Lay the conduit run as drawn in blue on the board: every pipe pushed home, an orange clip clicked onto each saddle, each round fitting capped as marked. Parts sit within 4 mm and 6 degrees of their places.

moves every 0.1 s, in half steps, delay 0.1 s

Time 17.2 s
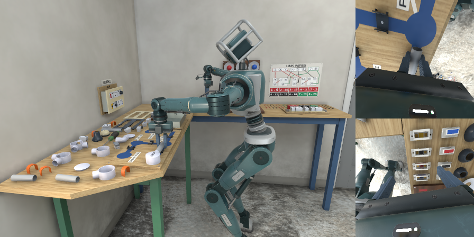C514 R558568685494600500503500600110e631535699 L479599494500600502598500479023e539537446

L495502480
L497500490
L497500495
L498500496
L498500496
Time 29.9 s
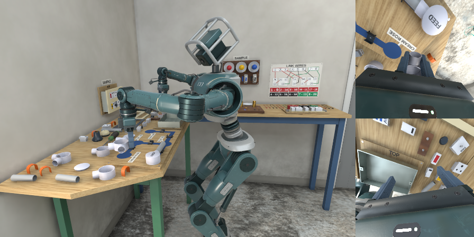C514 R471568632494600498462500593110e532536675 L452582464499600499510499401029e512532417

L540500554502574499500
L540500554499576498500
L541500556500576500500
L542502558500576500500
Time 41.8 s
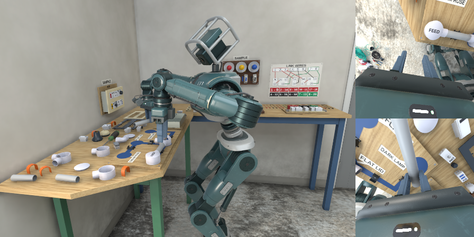C514 R462584555499600500421499562023e474520629 L485568441494600501525501597042e552535406

R609502469499446498500
R609506469500446500500e488490466
R601512471502450499500e483492457
R571534481502466499500e483510461
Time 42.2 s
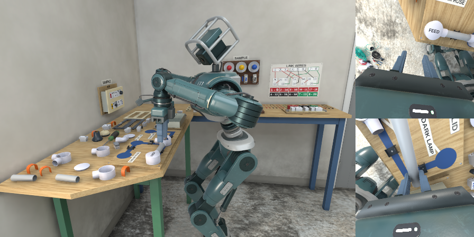C514 R486585549499600500404499526023e471518622 L485568441494600501525501597042e552535406

R535554490499484498500e486528476
R512556497499494498500e490530485
R502542499
R499522498
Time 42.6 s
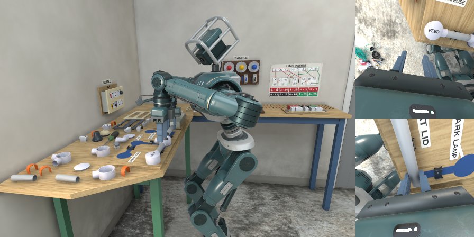C514 R490595548500600500402500519023e469524618 L485568441494600501525501597042e552535406

hold
hold
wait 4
R501506502
R502512499500498500500
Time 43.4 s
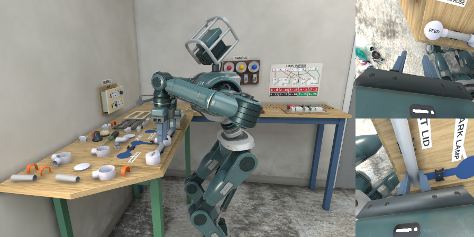C514 R490596548500600500402500519023e469525618 L485568441494600501525501597042e552535406

R502510495
R498502492
R497500488
R497500486
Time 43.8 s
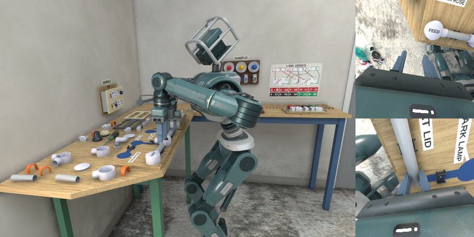C514 R490598547500600500402500518023e468525616 L485568441494600501525501597042e552535406

R498500483
R497500479
R496500478
hold
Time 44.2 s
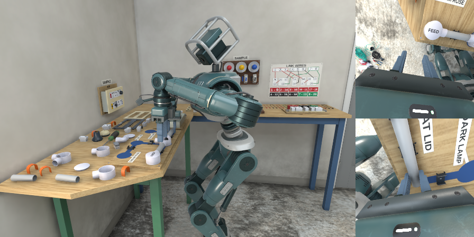C514 R490598546500600502402500519023e468526614 L485568441494600501526501597042e552535406

L498502496500500500500
hold
hold
R497500488
R497500499
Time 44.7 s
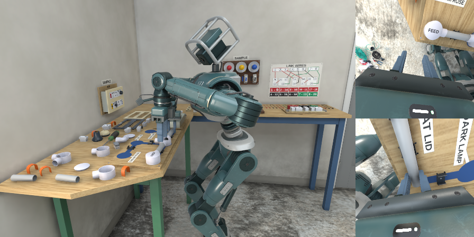C514 R490598546501600502402500519023e468526614 L485568441494600501525501597042e552535406

R500500509
R503500516
R506498517
hold
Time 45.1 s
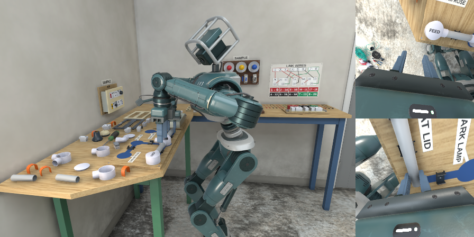C514 R491598547500600500402500519023e469526617 L485568441494600501525501597042e552535406

hold
hold
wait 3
R500502509
R501502515502502499500
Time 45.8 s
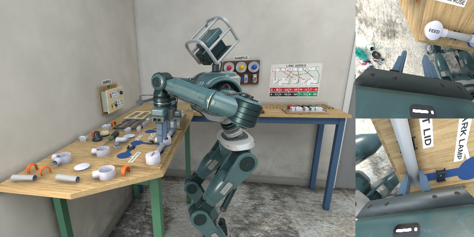C514 R491598548500600500402500518023e469526619 L485568441494600501525501597042e552535406

R501500506
R499500494
R497500484
R497500479
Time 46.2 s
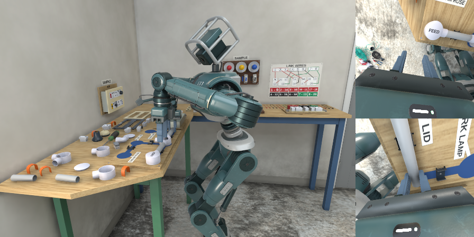C514 R491598549500600501402500519023e469526618 L485568441494600501525501597042e552535406

R498500477
R496500478
R497500486
R499500494
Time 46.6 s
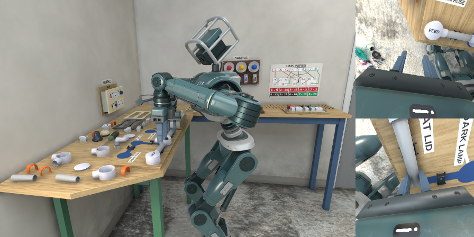C514 R490598544500600501402500519023e468526613 L485568441494600501525501597042e552535406

hold
hold
hold
R498500496
R497500490
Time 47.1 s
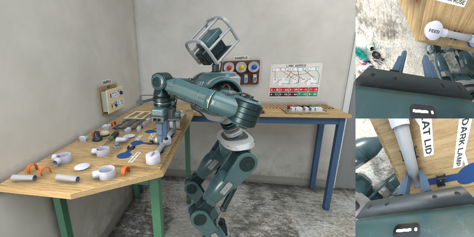C514 R490598544500600501402500519023e468526613 L485568441494600501525501597042e552535406

R497500486
R498500487
R499500489
R497500490
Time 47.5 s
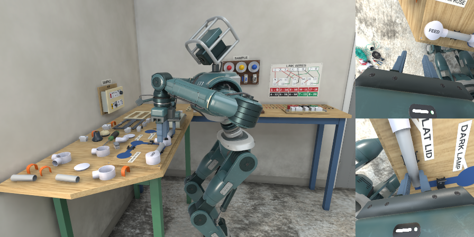C514 R489598542500600501402500519023e467526611 L485568441494600501525501597042e552535406

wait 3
R497500488
R496500487
R497500484
R497500484498500501500
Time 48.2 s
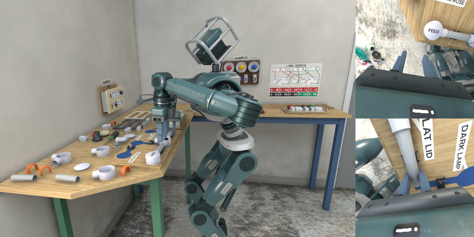C514 R490598542501600502402500519023e467526610 L485568441494600501525501597042e552535406

hold
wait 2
R496500493
R498500501
hold
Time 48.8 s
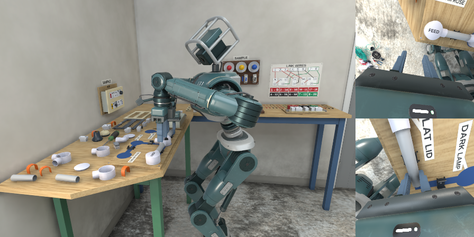C514 R489598542501600502402500519023e467526611 L485568441494600501525501597042e552535406

hold
R499498498
R499498498500500500513
hold
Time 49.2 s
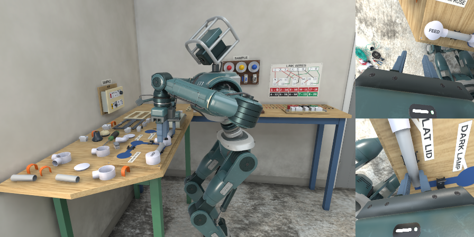C514 R489598542501600502402500519023e467526611 L485568441494600501525501597042e552535406

hold
hold
hold
hold
R500486500 L489502514500498500505
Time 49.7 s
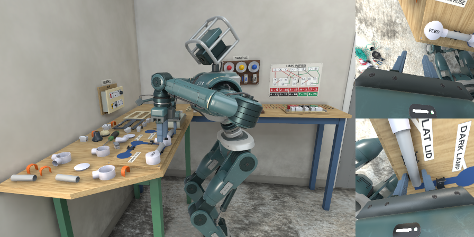C514 R489598541500600501402500519036e467526611 L485568441494600501525501597042e552535406

R501470502e504476505 L476500529
R499454507500502500500 L457500552499498498500
R495446518500506500500 L441500571499496498500e404484513
R490446547498514501500 L433500582499496498500
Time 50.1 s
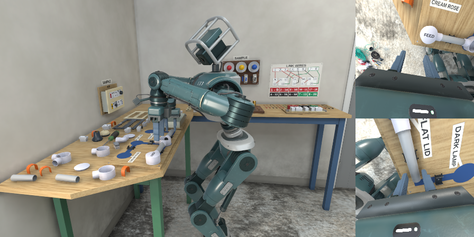C514 R489590542500600501402500520036e469521614 L478568449495600500524501597047e538533407

R484454577498524501500 L431498583499496498500
R483466593497530499500 L432500584499496498500
R481476598497530499500e558496614 L432500584500496500500
R480480601498532501500 L432500584500496500500
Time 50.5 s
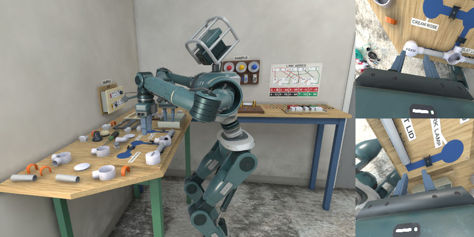C514 R486581559500600499407500537036e478518637 L463568467496600500521501598047e515530416

R482480600500532500500 L434500583500496500500
R481482603500532500500 L430502585500496500500e417484567
R478482602499532503500 L429500583500496500500
R480482601499532503500 L431498583500496500500
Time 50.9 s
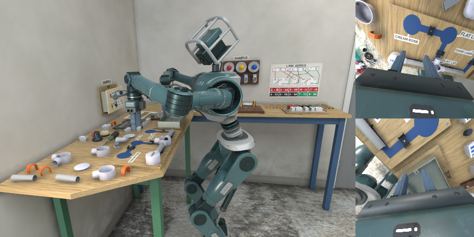C514 R481577581499600498419501558036e497522658 L449568486497600499518501598047e496527431

R482482600500532500500 L434500583502496499500
R480480601500532500500 L432500584502494499500
R478480602499532503500 L431500583
R480482601499532503500 L431502583500496500500
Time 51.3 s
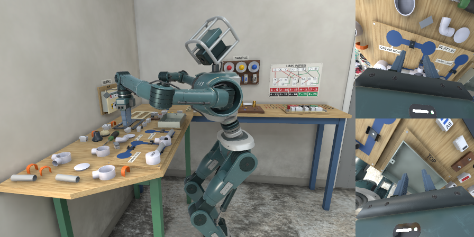C514 R477573602498600497435501576036e516529670 L434568504499600500514501599047e483526450

R480482601501532502500 L431506583500496500500
R479482595501530502500 L434522579500496500500
R482484587499528503500 L440540569
R487488564501520502500 L461566543501498502500
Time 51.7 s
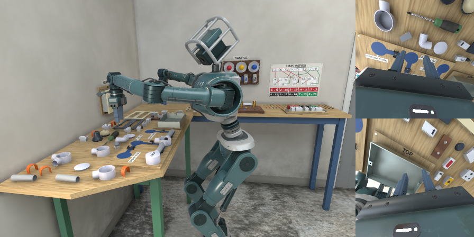C514 R472569624495600497454501589036e530534674 L421572522500600499511501599047e475527473

R492492542500512500500 L480582519
R496496515500506500500 L492570502
R499500503 L497544499
R500500500 L499520498
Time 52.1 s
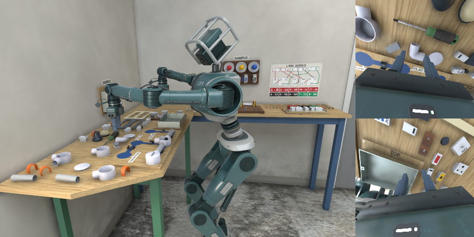C514 R471568631495600497462501592036e532535675 L417586526499600500510501599047e474534477

R500500500 L501508497500500500500
hold
hold
hold
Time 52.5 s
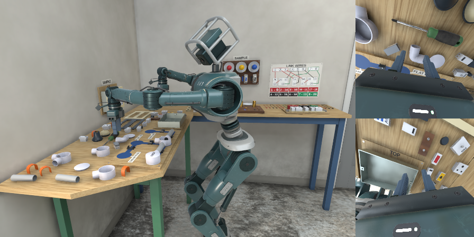C514 R471568631494600497462500592036e532535675 L417588526499600500510500599047e474535476

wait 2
L501514502
L499530503
L499550503
L500560500
L502552499
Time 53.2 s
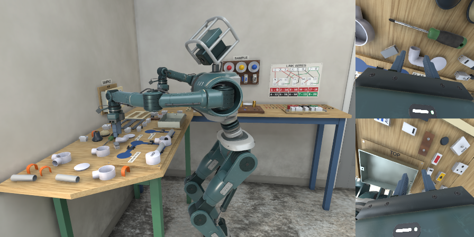C514 R471568631494600497462500592036e532535675 L417595526499600500511500599047e474539477

L500534500
L500516500
L500506500
hold
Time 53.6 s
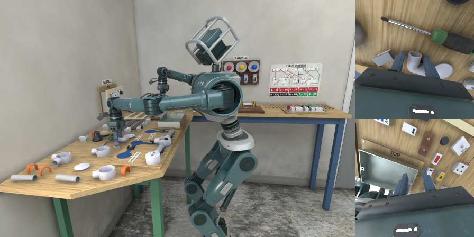C514 R471568631494600497462500592036e532535675 L417602526499600500511500599047e474542477

L500498500500500500460
L500500500500500500460
L500500500500500500460
L500500500500500500462
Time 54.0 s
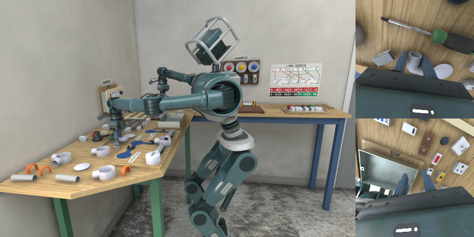C514 R471568631494600497462500592036e532535675 L417602526499600500511500599032e474542477

hold
hold
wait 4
L500484500
L501464502
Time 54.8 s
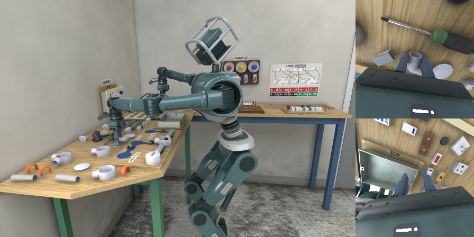C514 R471568631494600497462500592036e532535675 L417602526499600500511500599031e474541477

L511438504500494500500
L527424509500484500500
L552434519500470500500
L577456529499456498500
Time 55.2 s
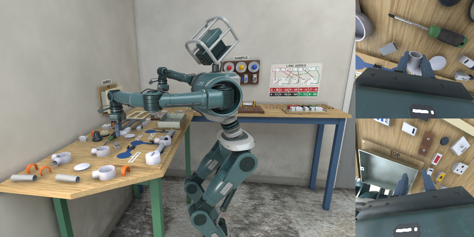C514 R471568631494600497462500592036e532535675 L421588528498600500502500600031e475534473

L593478535499448498500
L597492535499446498500
L598498537502444499500
L598500537502444499500
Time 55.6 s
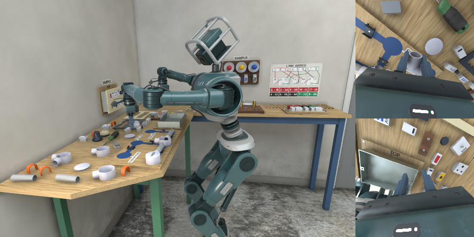C514 R471568631495600497462501592036e532535675 L441584535499600499465500594031e476532467

L598500537501446497500
L598500537499444498500
L596500538500444500500
L596502538500444500500
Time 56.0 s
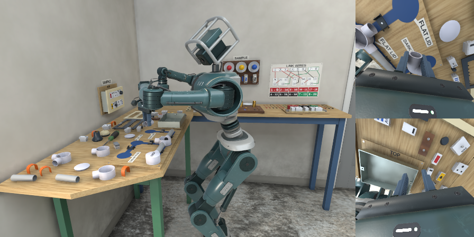C514 R471568631495600497462500592036e532535675 L462584543499600499430500572031e476532468

L599502538502444499500
L598504537502444499500
L594512537501446502500
L585522532500450500500
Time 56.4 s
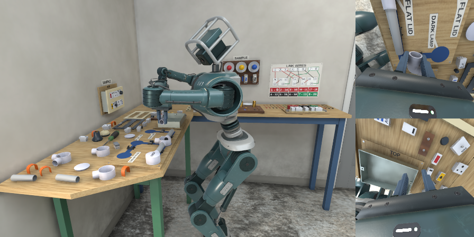C514 R471568631494600497462500592036e532535675 L483584550499600500408499539031e475531476

L554542520500468500500
L519558506
L500554500
L498538501
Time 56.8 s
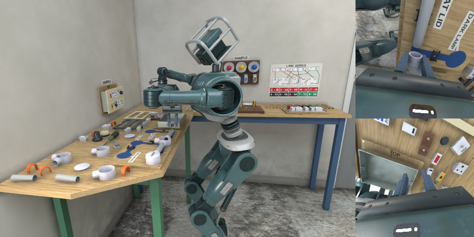C514 R471568631494600497462500592036e532535675 L492594554499600500402499521031e474536480

L498518501
L500506500
hold
hold
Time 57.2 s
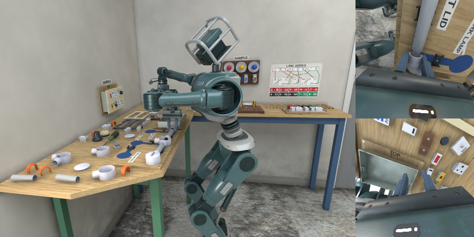C514 R471568631494600497462500592036e532535675 L492597554499600500402499521031e474537480

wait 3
L498504496501498497500
L497508495
L498508492
L497502490e501494493
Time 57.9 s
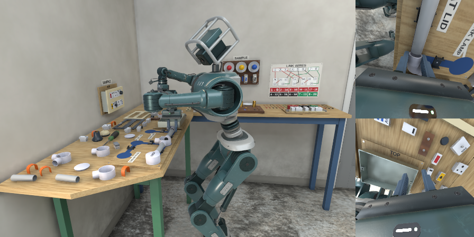C514 R471568631494600497462500592036e532535675 L492599553500600501402500520031e474538479

L497500488
L497500486
L498500483
L496500478
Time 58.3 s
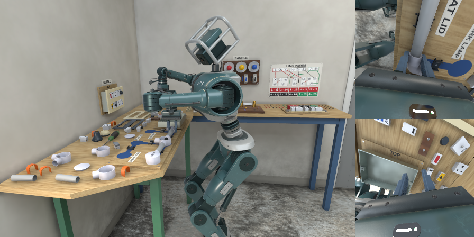C514 R471568631494600497462501592036e532535675 L492598551500600501402500520031e474537476

L496502482497500499500
L496502487
hold
hold
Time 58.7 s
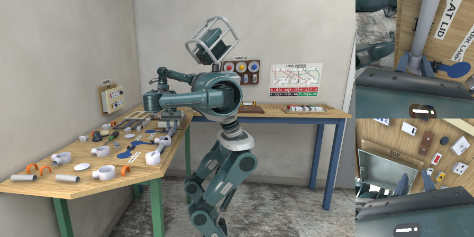C514 R471568631494600497462501592036e532535675 L491598549501600501402500520031e475537474

L495502485
L494502478
L495502476
L495502476
L496502478
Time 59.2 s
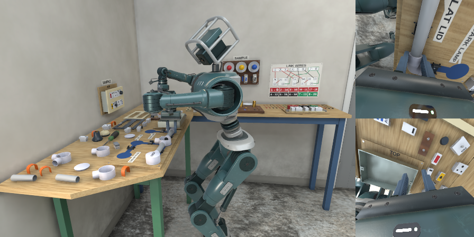C514 R471568631494600497462501592036e532535675 L491598547501600502402500520031e475537472

L495502476
hold
hold
hold
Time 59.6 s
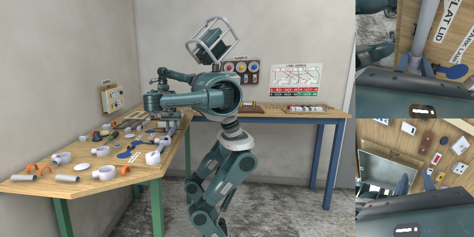C514 R471568632494600497462501592036e532535675 L491598547501600502402500521031e475537471

L495502485
L496502491
L497502495
L498502496
hold
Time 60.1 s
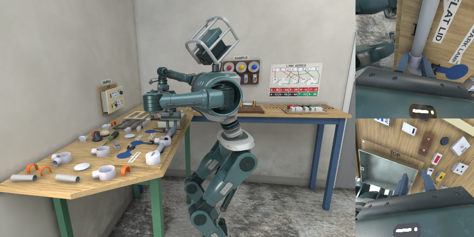C514 R471568631494600497462500592036e532535675 L491598547501600501402500520031e475537472

L498500496498500501513
hold
L500500500
hold
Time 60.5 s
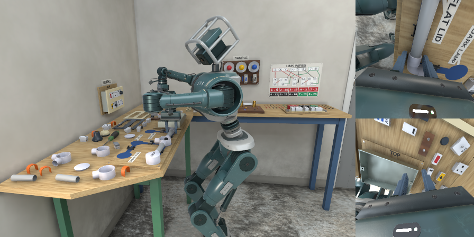C514 R471568631494600497462500592036e532535675 L491599547500600500402500520044e475537473

hold
hold
R484500494499504503517 L500484500
R461500488498510505500 L500468500
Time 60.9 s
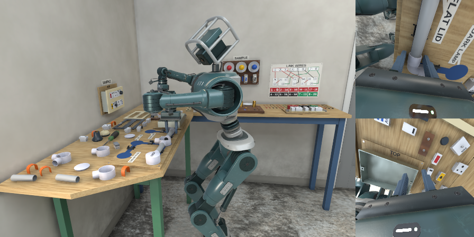C514 R471568631494600497462500592036e531534675 L491598547500600500402500520044e475536473

R432500480497518508500 L498454496
R411500472497524512500e438474483 L498446487500504500500
R397500468498526514500e432470480 L499446456499520498500
R393498468497528517500e429470473 L498454423499534498500
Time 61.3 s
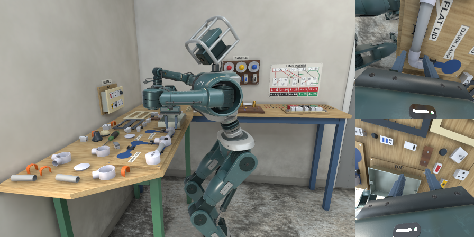C514 R455568626487599496475500597053e519529671 L491588545500600500403500523044e476531468

R393498468497528517500e429476468 L496466402498542501500
R391498469499528516500e429476464 L495476394498546501500
R392498470499528516500 L497482393497548499500
R391500469500530518500 L496484391497548499500
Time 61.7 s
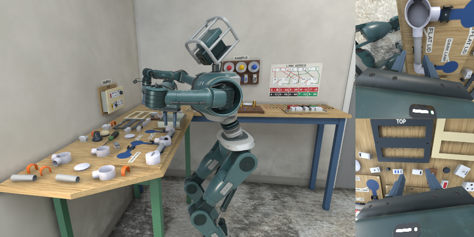C514 R432568620476597499496500600053e503524663 L489581524499600499415500552044e484529446

R394498470502530517500 L497484393498546501500
R395498471503528516500 L497484393498546501500
R395500471503528516500 L497484393498548501500
R395506471503528516500 L496482391498550501500e604502416
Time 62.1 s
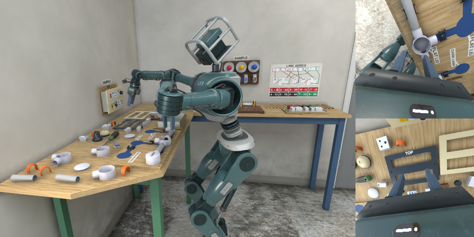C514 R409567613465594506517500599053e488522651 L488577501498600499438500578044e502531424

R397520472503528516500 L494484392498548501500
R411538477505524515500 L496484395498548501500
R439564485503516510500 L497484393498548501500
R472580493501508506500e483528479 L497482393498548501500
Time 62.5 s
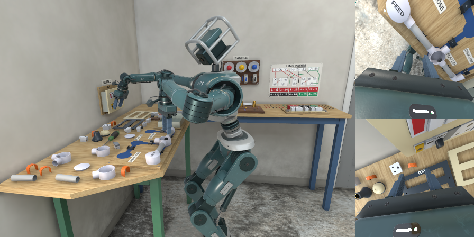C514 R389573607458589516535500594053e476525636 L487574477496600499469500595044e526533411

R492570502 L495482394498548501500
R498544501 L496482395498548501500
R500522500 L496484397501546502500
L496486406501544502500
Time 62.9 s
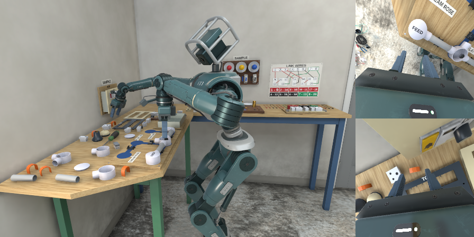C514 R387586607457589517537500593053e475529635 L486570454495600500503500600044e546535406

L497490430498534501500
L497494457498520501500
L497496479498510501500
hold
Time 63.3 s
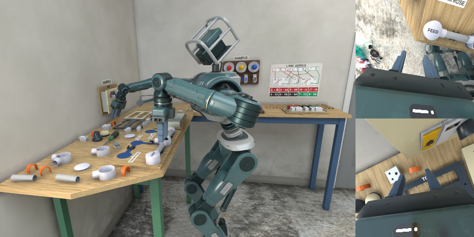C514 R387586607457589517537500593053e475529635 L485568441495600501524500597044e552535406

L500500500
hold
hold
hold
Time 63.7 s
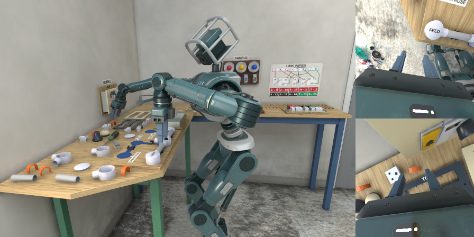C514 R387586607457589517537500593053e475529635 L485568441495600500525501597044e552535406

hold
R496514502
R490530503
R484548503
R482556504
